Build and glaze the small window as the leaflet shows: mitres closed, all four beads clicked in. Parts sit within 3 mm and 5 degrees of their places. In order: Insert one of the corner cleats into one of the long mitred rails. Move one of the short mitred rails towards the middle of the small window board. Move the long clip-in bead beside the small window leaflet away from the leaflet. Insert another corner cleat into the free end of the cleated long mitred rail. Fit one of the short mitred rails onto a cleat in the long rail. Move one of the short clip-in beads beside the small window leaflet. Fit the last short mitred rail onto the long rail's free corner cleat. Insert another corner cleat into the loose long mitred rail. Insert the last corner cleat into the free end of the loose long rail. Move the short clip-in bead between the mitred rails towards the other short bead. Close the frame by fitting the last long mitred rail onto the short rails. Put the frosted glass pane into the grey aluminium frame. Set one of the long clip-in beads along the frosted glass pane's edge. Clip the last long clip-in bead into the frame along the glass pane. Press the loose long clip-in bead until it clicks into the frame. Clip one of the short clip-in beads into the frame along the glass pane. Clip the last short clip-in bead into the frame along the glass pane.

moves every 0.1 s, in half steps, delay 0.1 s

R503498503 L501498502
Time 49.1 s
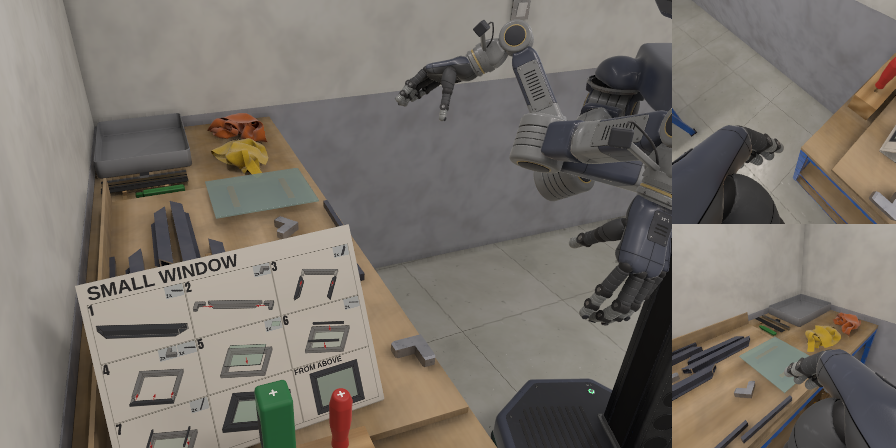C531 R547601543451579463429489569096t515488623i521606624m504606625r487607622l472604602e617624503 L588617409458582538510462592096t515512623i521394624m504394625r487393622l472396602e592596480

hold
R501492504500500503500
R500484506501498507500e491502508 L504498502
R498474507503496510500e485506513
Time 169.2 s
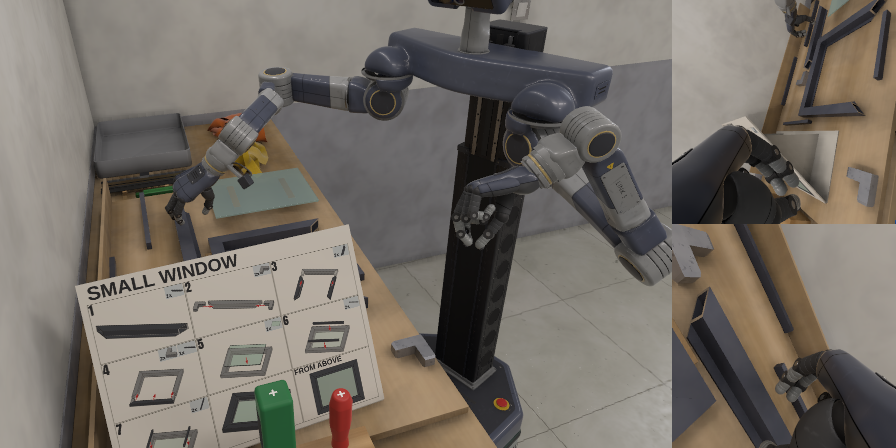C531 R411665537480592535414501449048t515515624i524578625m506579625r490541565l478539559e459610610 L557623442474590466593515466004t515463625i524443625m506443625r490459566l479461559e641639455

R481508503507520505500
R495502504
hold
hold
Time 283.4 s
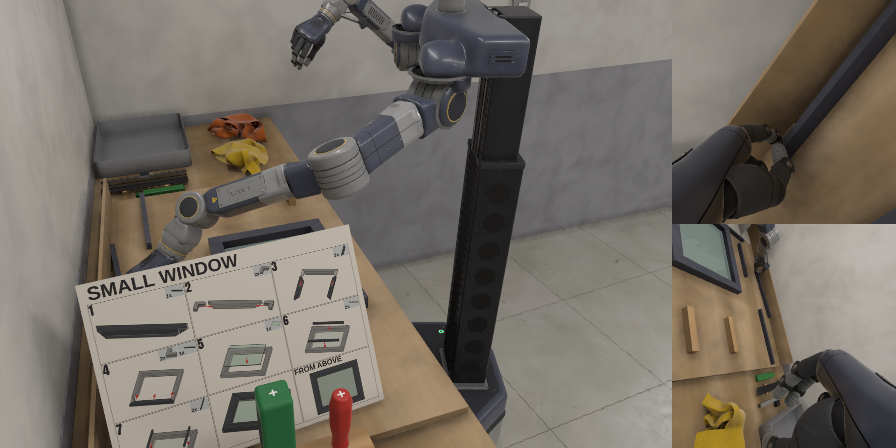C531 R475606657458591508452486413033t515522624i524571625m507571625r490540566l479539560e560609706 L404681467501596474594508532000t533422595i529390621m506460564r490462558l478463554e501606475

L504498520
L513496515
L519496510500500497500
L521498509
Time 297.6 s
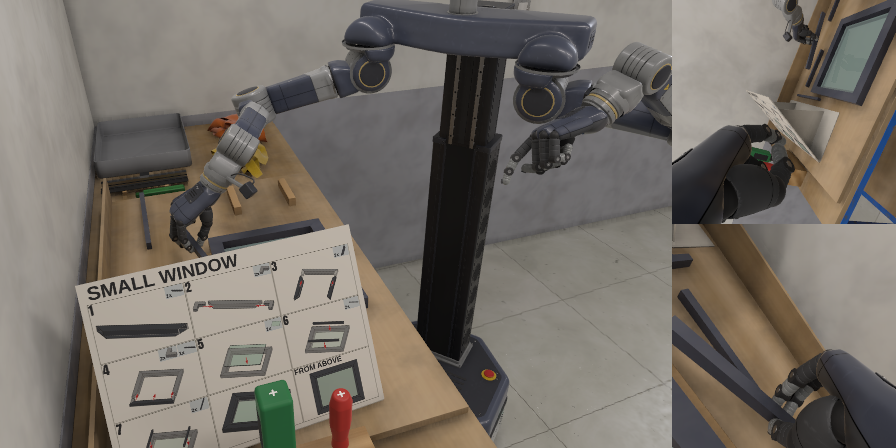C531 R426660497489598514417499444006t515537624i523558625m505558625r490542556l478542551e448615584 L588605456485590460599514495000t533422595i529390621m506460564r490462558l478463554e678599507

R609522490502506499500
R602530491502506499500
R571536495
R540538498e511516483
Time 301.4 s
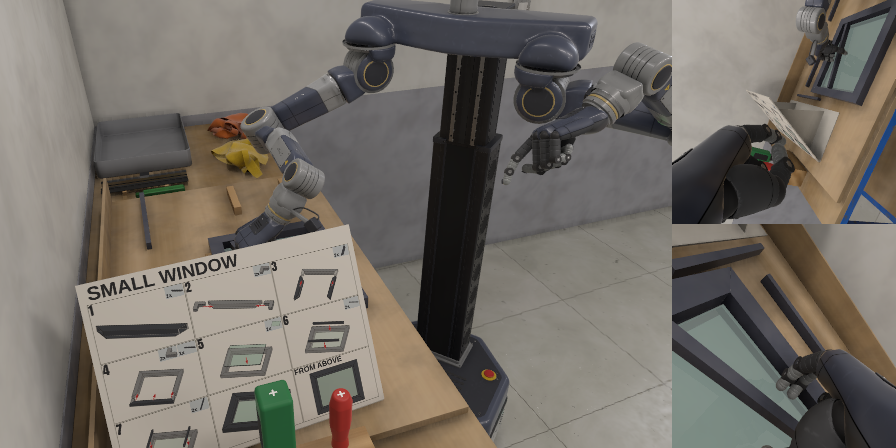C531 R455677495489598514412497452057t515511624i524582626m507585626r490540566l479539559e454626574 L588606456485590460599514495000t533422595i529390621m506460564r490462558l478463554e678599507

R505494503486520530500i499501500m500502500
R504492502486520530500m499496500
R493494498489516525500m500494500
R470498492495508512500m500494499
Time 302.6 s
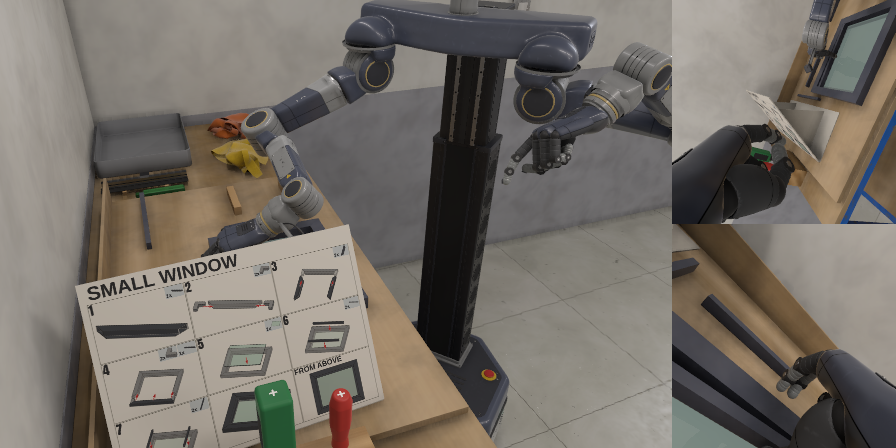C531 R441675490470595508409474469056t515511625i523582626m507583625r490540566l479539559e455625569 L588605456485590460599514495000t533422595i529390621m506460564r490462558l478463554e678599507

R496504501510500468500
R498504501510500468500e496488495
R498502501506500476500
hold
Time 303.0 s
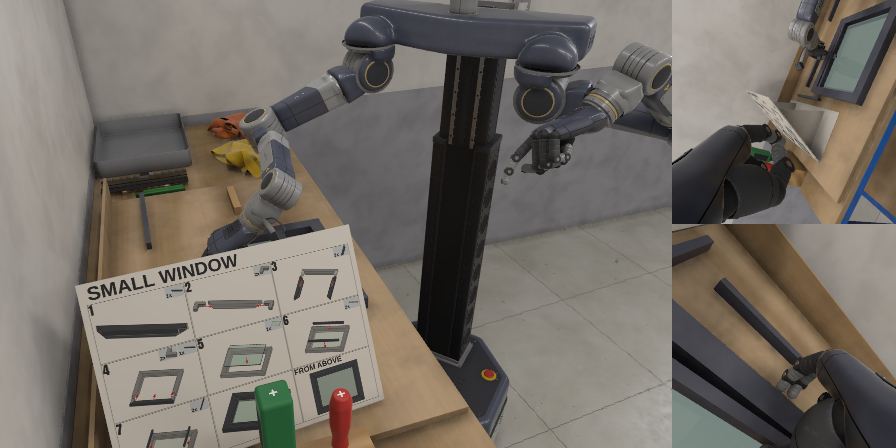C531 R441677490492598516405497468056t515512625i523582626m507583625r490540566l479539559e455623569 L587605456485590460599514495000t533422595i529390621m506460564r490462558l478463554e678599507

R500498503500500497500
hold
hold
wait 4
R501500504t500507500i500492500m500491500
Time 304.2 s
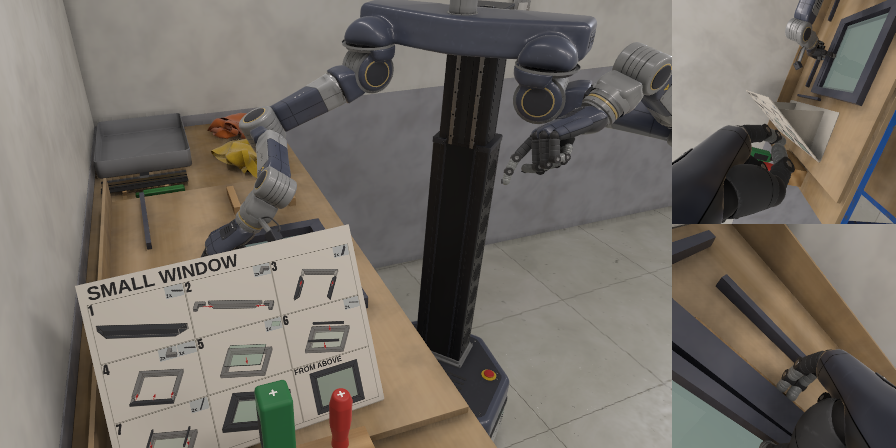C531 R441677490494599516405500468048t515517624i524581625m507579625r490540565l479539559e455623569 L588605456485590460599514495000t533422595i529390621m506460564r490462558l478463554e678599507

Rr500500497
R501504502t501518496i499484498m500492499r500500497l501500497
R500506503
R500508503i500483498m500492498r500500497
Rt502518496m500493498r499500497l500500498
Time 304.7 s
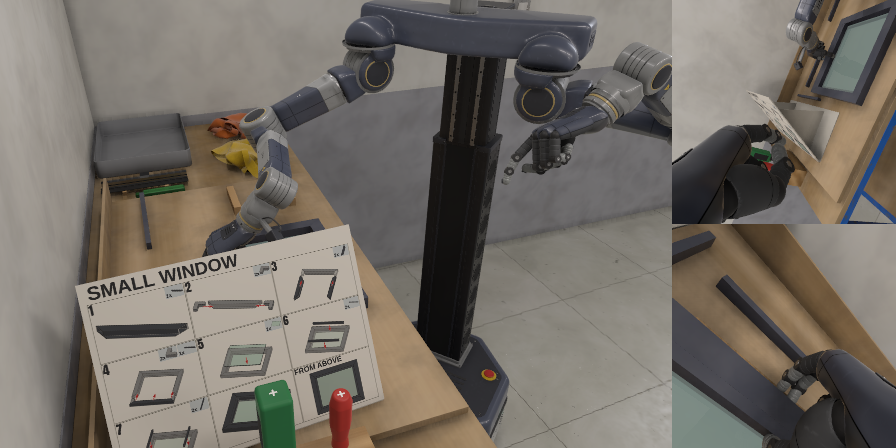C531 R441677490494599515405499468040t515521624i523581625m506573624r491540560l480539555e455623569 L588605456485590460599514495000t533422595i529390621m506460564r490462558l478463554e678599507

hold
Ri499484498r500501498l500501498
hold
Rr500501499l500501499
Rt501516497i499487499m499494499
R503506503t501507499i500494500m500498500
R503502503t500499500i500501500m500501500
R500496503t500498500i500502500m500502500
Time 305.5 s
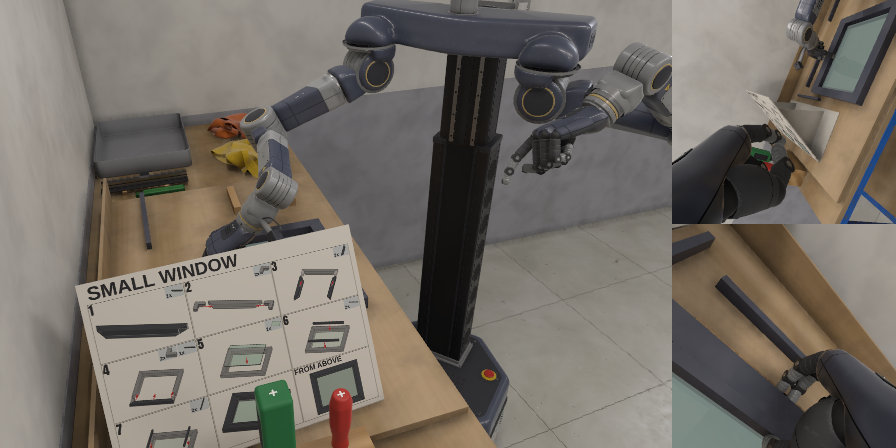C531 R441677490494599515405499468041t515521624i523581626m506573624r490541557l479540552e455624569 L588605456485590460599514495000t533422595i529390621m506460564r490462558l478463554e678599507

R500490503t500497500i500503500m500503500
R500470503t500496500i500505500m500503500
R500452503t500493500i500503500m500505500r500500503l500499503
R501446502i500500499m500505500r500499504
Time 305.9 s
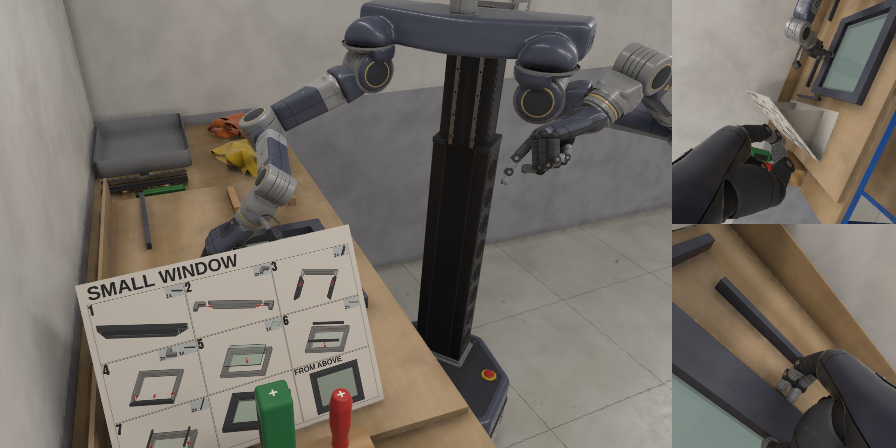C531 R441674490494599516405500468047t515518624i523584626m506577625r490541557l479540552e454622569 L587605456485590460599514495000t533422595i529390621m506460564r490462558l478463554e678599507

R501448502i500497500e491472495
R501466502t500498500r500500505l500500504
R500488503
Rm500501501l501500504
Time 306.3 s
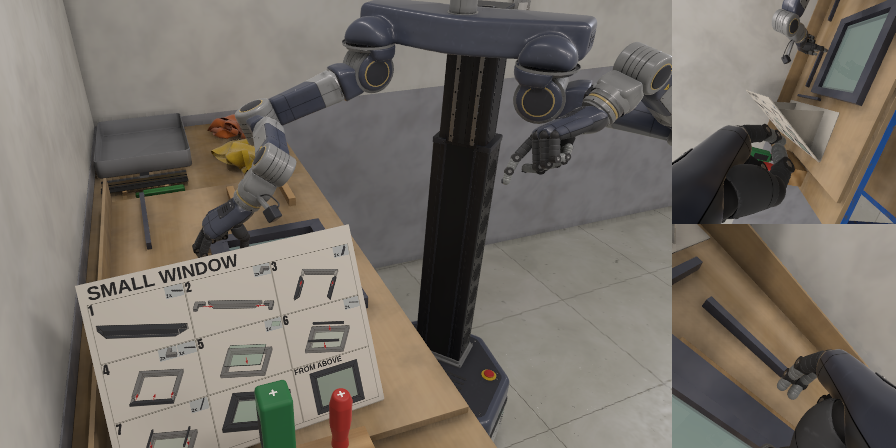C531 R441664490494599516405500468055t515512624i523583625m506581625r490540562l478539555e453618568 L588605456485590460599514495000t533422595i529390621m506460564r490462558l478463554e678599507

Rr500500502
R498498504t500503501i501498500m500498501r500500502
R484494518t500511500i501490500m500489500l500500501
R467488538t500512500i500488500m500488500
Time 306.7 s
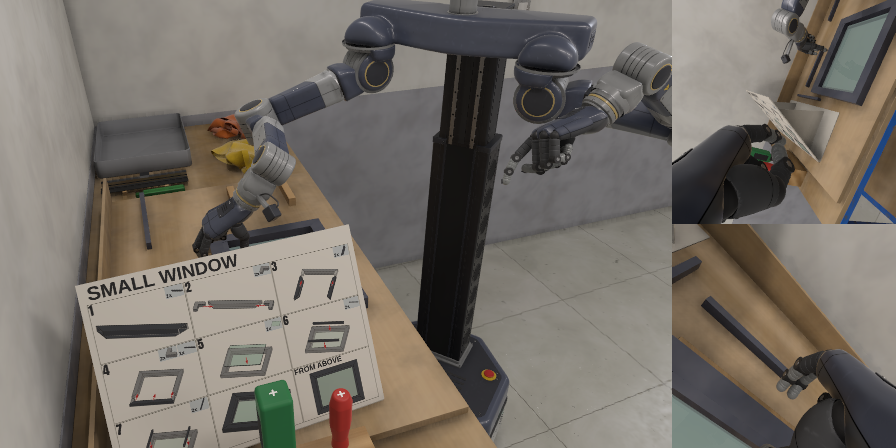C531 R440664490495599516405500467053t515513624i524581626m506581626r490540566l479539559e452618568 L588605456485590460599514495000t533422595i529390621m506460564r490462558l478463554e678599507

R448482559t500501500i500499500m500499500
R434476574500498500500t501507499i499496499m500496499r500500499l500500499e482490575
R427476582t500503500i500496500m500497500r499500500l500500499e484486581
R427480582t501506499i500494499m500494499r500500499e491490580
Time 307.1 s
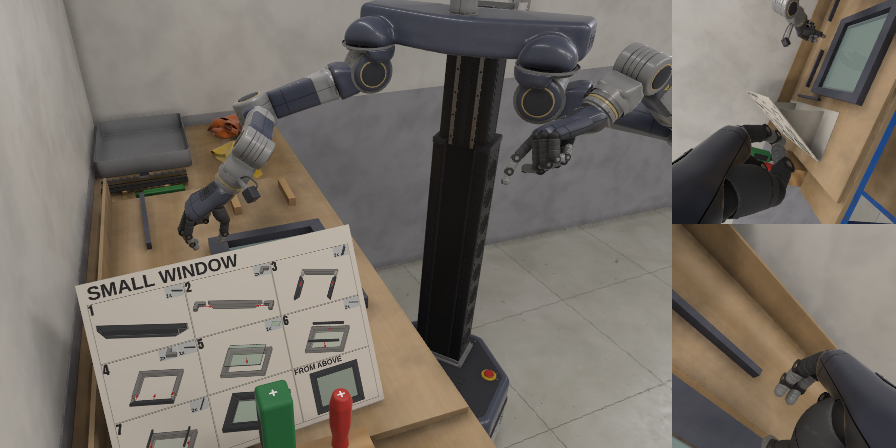C531 R428660504494599516406500467036t515522624i523573625m506573625r490540566l479539559e449617581 L588605456485590460599514495000t533422595i529390621m506460564r490462558l478463554e678599507

R426486580t500499500i500499500m500499500r500500501l500500501e499494577
R426492580t500504499i500498499m500498499r500501500l501500500e504494573
R426496583t500499500i500500501m500500501r500500501e508496569
R426502583500498500500t500503500i500499500m500498500r500500499e513502565
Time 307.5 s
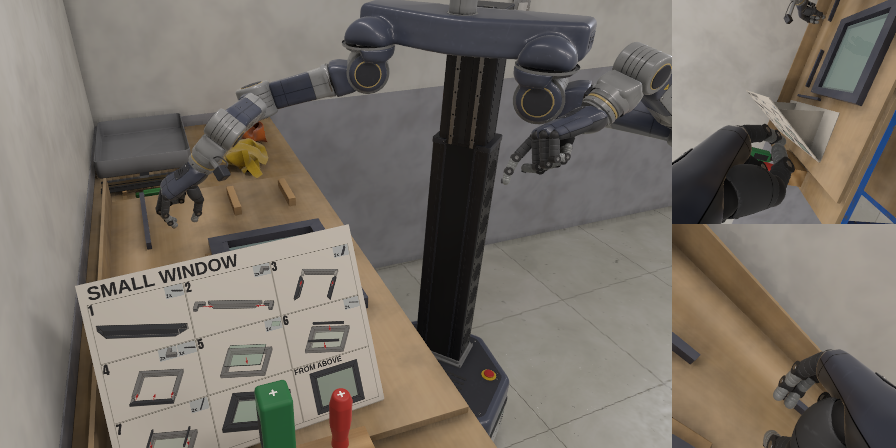C531 R408657523494599516406500467027t515526623i524569625m506569625r490540566l479539559e449615602 L587605456485590460599514495000t533422595i529390621m506460564r490462558l478463554e678599507

R427508582t500508499i500496500m500495499r500500497l500500498e513502557
R427514582t500498501i500501500m500501500r499500500l500500501e515502552
R428518579i500501500r500500501l500500501e515504542
R428524579m500503501e515504537
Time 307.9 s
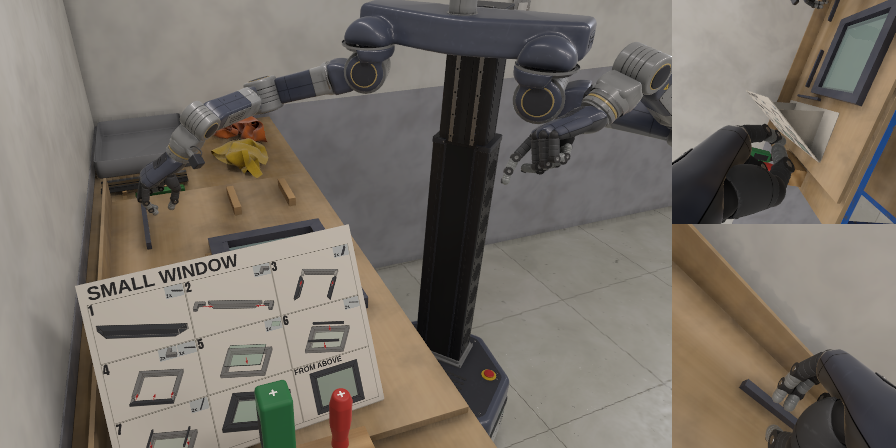C531 R394660539495599516406501466024t515528624i524568625m506567625r490540565l479539559e451615612 L587605456485590460599514495000t533422595i529390621m506460564r490462558l478463554e678599507

R431526579
R434528576500498503500
R446526561
R460518546
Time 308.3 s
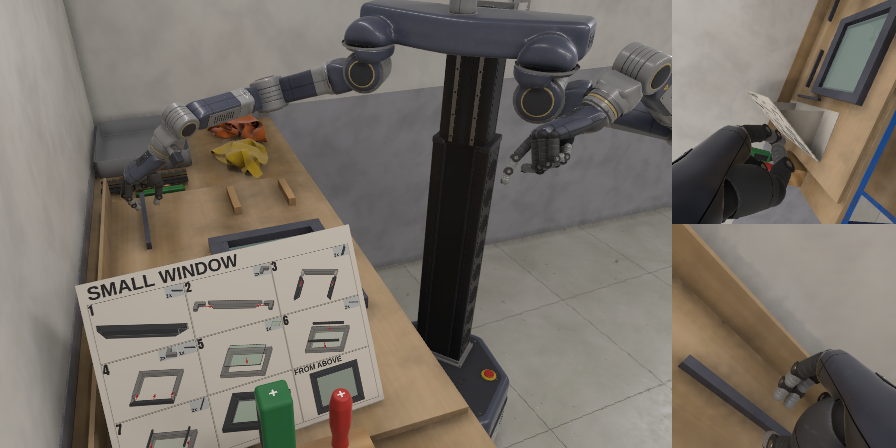C531 R378666555494599516406500465030t515524625i524569625m506569625r490540566l479539560e454617618 L587605456485590460599514495000t533422595i529390621m506460564r490462558l478463554e678599507

R478508526
hold
R501498502500500500500
hold
R503498500
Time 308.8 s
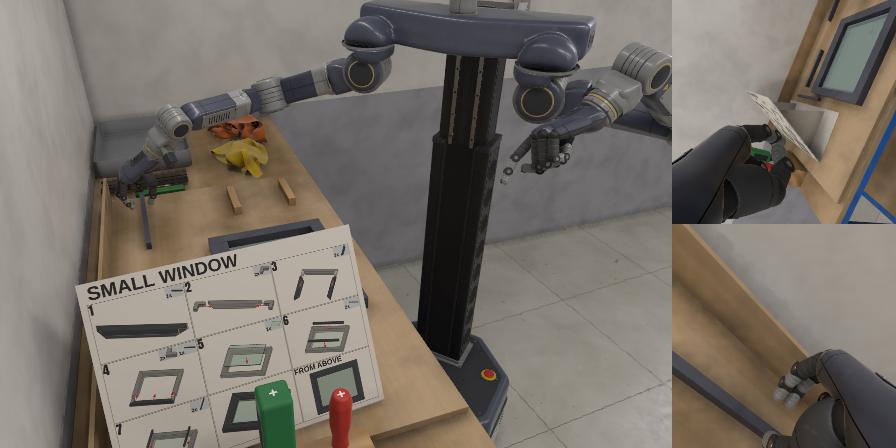C531 R373668559494599516406500465030t515524625i524569625m506569625r490540566l479539560e455618619 L587605456485590460599514495000t533422595i529390621m506460564r490462558l478463554e678599507

R504516499e499500498
R506538498
R504548499
R503546500
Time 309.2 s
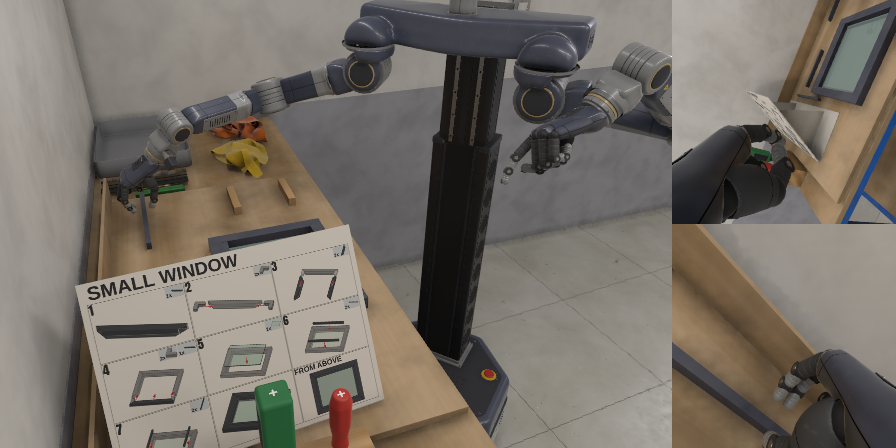C531 R374672559494599516406500465030t515524625i524569625m506569625r490540566l479539560e455619619 L587605456485590460599514495000t533422595i529390621m506460564r490462558l478463554e678599507

R501528502
R503510500
hold
hold
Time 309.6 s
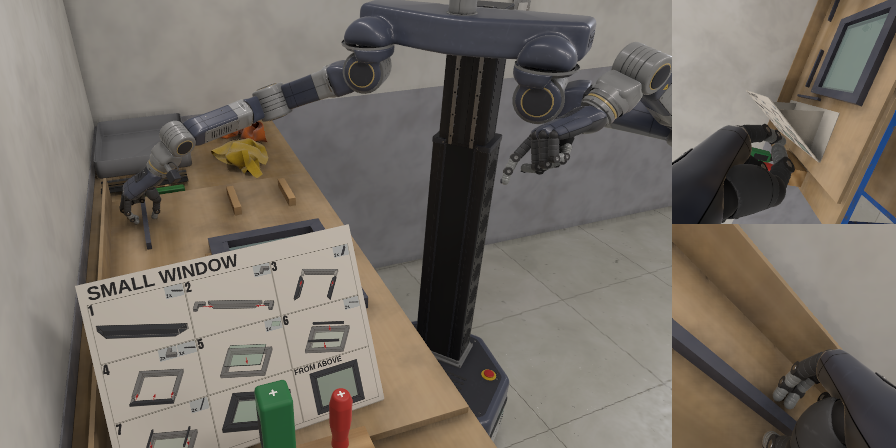C531 R374679559494599516406500465030t515524625i524569625m506569625r490540566l479539560e456622618 L587605456485590460599514495000t533422595i529390621m506460564r490462558l478463554e678599507

R501498502
hold
Rt500507500i500496500m500495500
hold
Ri500496500m500494500
Rt500505500i500496500m500494500
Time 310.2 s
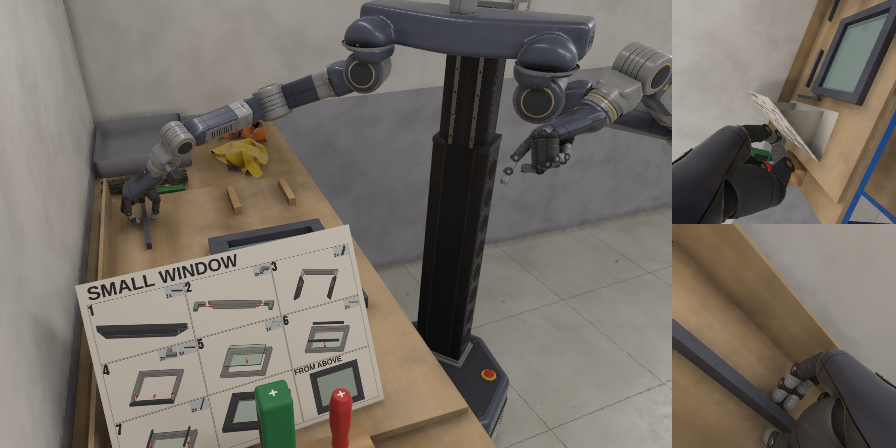C531 R374679559494599516406500465022t515529625i524566625m506566626r490540566l479539560e456622618 L587605456485590460599514495000t533422595i529390621m506460564r490462558l478463554e678599507

Rt500505500i500496500m500494500
Rt500505500i500496500m500494500
Rt500505500i500496500m500494500
Rt500501499i500496500m500499499
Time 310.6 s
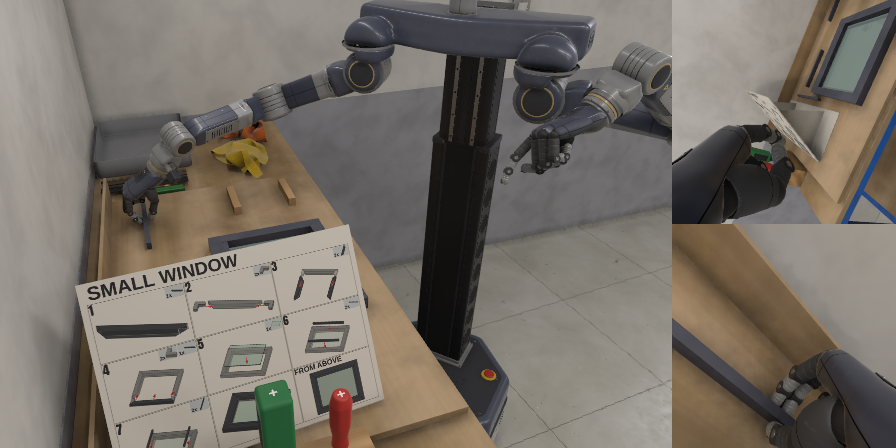C531 R374679559494599516406500465011t515534625i524562625m506559626r490540566l479539560e456622618 L587605456485590460599514495000t533422595i529390621m506460564r490462558l478463554e678599507

Rt500500499i500495500
Ri500495500
Rt500504499i500499499m500498499
Rt501514496i499497498m499494498r500500498l500500498
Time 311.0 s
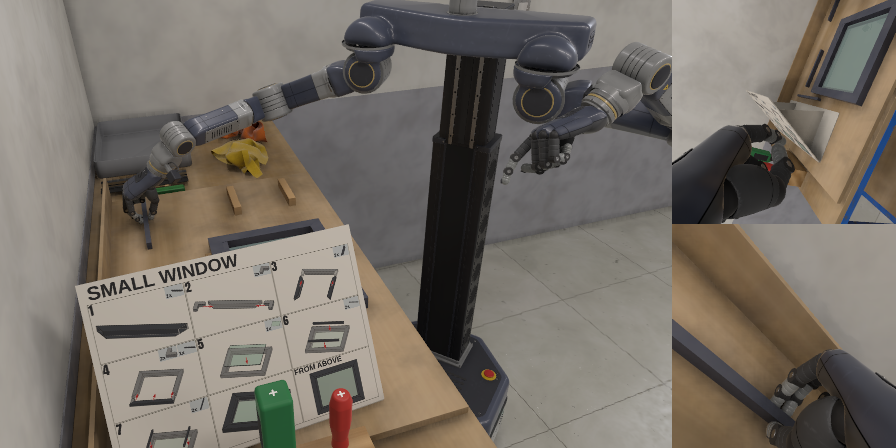C531 R374679559494599516406500465010t515533624i524557626m507558625r490540566l479539560e456622618 L587605456485590460599514495000t533422595i529390621m506460564r490462558l478463554e678599507

R501488502t502522492i498493496m499490496r500500497
R501466502t502524491i498490496m499489495l501500497
R506444498t502522492i498489496r500500497
R522436489t502521492r500500497l501501497e492468512
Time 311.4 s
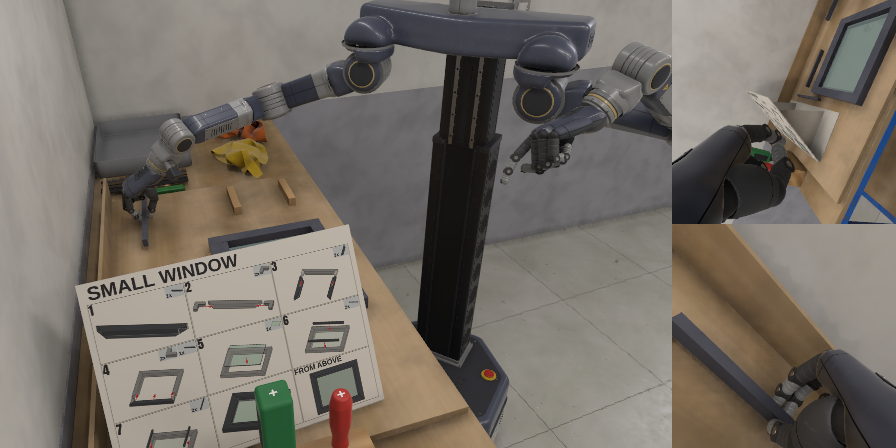C531 R374676559494599516406500465006t516536624i523558625m506557625r490540563l479539558e456621618 L587605456485590460599514495000t533422595i529390621m506460564r490462558l478463554e678599507

R546442480502498499500m499489495e497474515
R574456464502496499500r500500497l500500498e504492515
R592468451500496500500l500500498e506502510
R601476449500496500500r500501497l500500498e504504505
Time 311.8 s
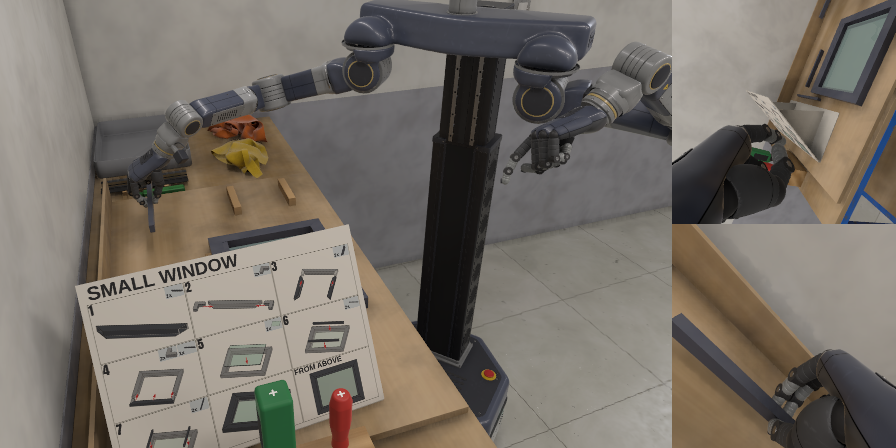C531 R384664554494598516407500463006t516537624i523558625m505557625r490540560l479540555e455617621 L587605456485590460599514495000t533422595i529390621m506460564r490462558l478463554e678599507

R603478448502494499500e499504496
R604482447502494499500l500501498e494504487
R604486447499494498500t501521492r499501498e492504478
R604490447499496498500e488506471
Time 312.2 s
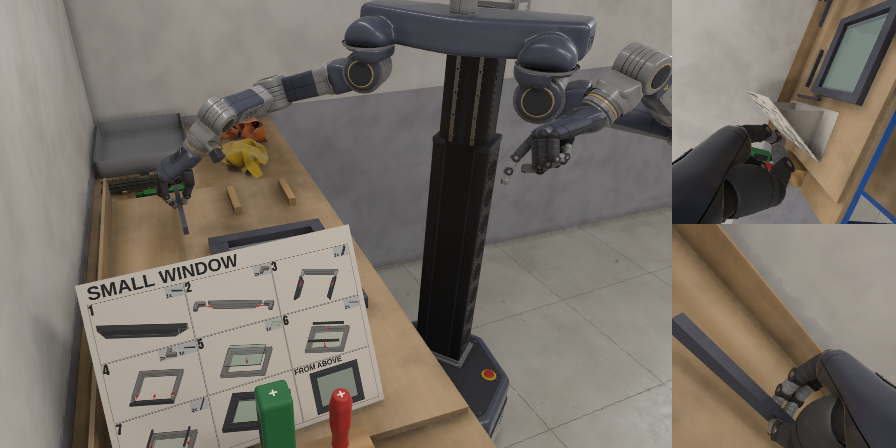C531 R406659543492598516409500460006t516537624i523558625m505557625r491541558l479540552e456618621 L587605456485590460599514495000t533422595i529390621m506460564r490462558l478463554e678599507

R604494447502496499500e485510458
R604498447502494499500r500502499l500501499e485510450
R604500447e484510440
R603504448499496498500e486512433
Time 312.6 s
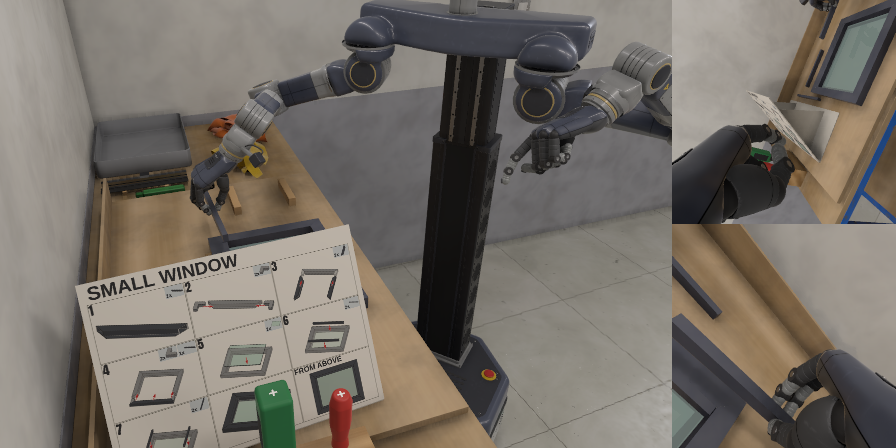C531 R429658531492598516410500456006t515536624i523558625m505557625r490542556l478541551e453620613 L587605456485590460599514495000t533422595i529390621m506460564r490462558l478463554e678599507

R603508448500494497500e488514427
R601512449502494499500e493516414
R601516449500494500500e501520411
R601520449500494500500e508522407
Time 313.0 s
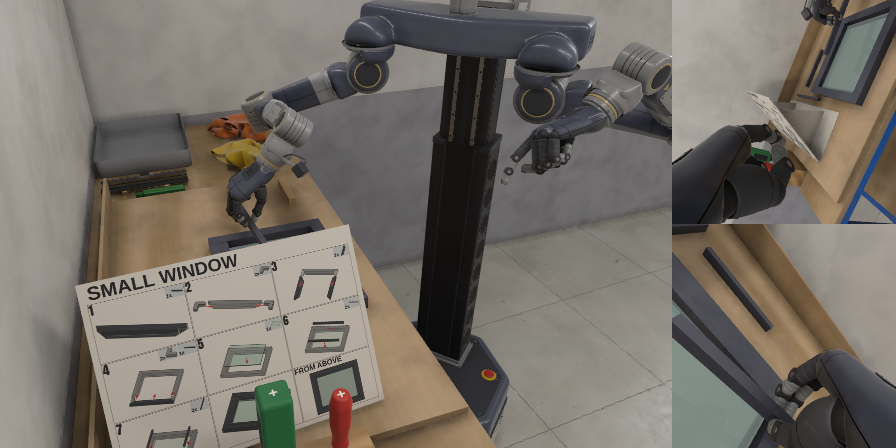C531 R455660518492598516412500452006t515536624i523558625m505557625r490543556l478542551e451624592 L587605456485590460599514495000t533422595i529390621m506460564r490462558l478463554e678599507

R601522449e514520402
R598524449500496500500e524520401
R586526457500494500500m500488494e528520419
R558532472
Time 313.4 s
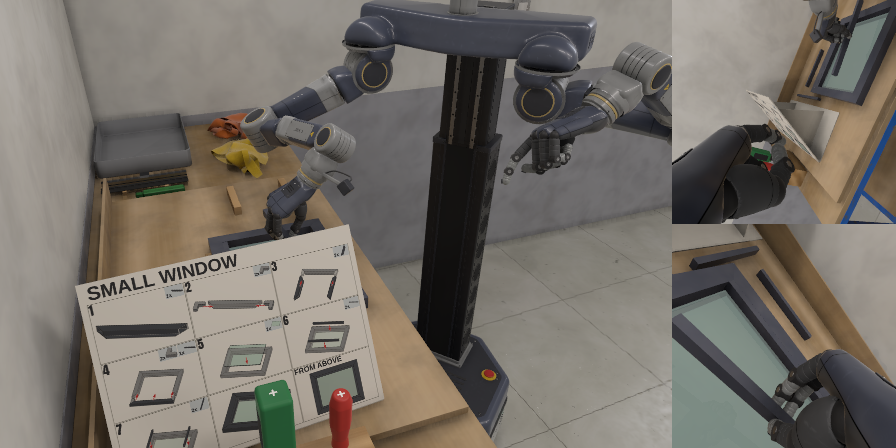C531 R477665507491598515414500449006t515536624i523558625m505557625r490543556l478542551e457628571 L588605456485590460599514495000t533422595i529390621m506460564r490462558l478463554e678599507

R531532487499498498500
R512518498
hold
hold
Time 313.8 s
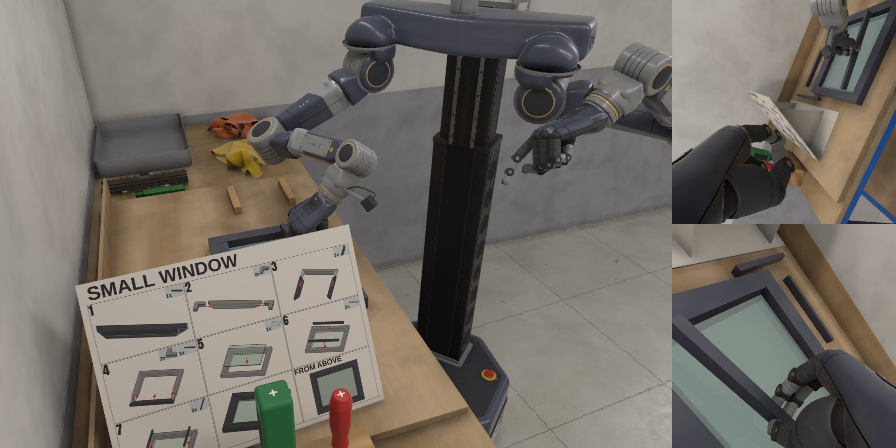C531 R483671504491598515415500448006t515536624i523558625m506557625r490543556l478542551e459631569 L588605456485590460599514495000t533422595i529390621m506460564r490462558l478463554e678599507

hold
R498502501503496495500
R497508500508492491500
R496514501506494492500
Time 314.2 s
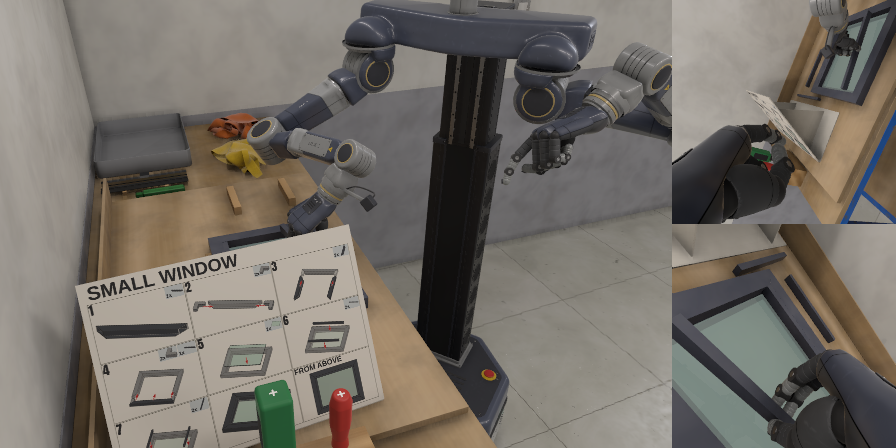C531 R483671504493598516415502447006t515536624i523558625m506557625r490543556l478542551e459631569 L588605456485590460599514495000t533422595i529390621m506460564r490462558l478463554e678599507

R497520503503496495500
R500524503
R500520503500500500500
R501512504
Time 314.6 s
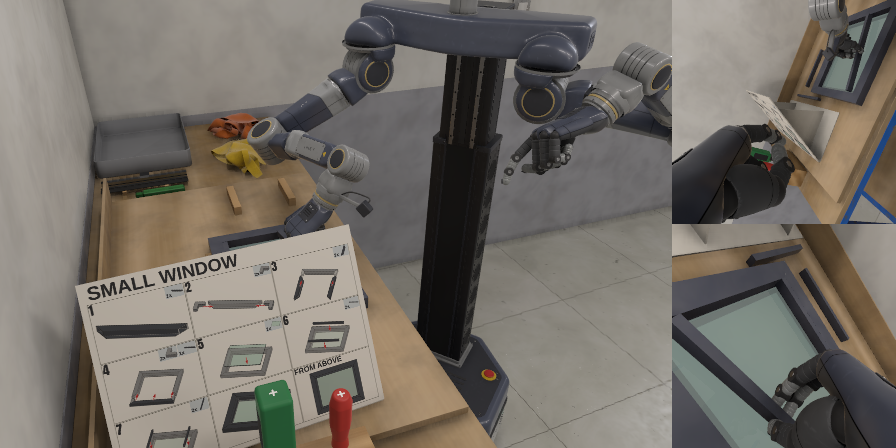C531 R483675504496598520417508444006t515536624i523558625m506557625r490543556l478542551e459632571 L588605456485590460599514495000t533422595i529390621m506460564r490462558l478463554e678599507

hold
Rt500520492
hold
Rt500516494i499492497m500491495
Rt500505498i500497499m500497498
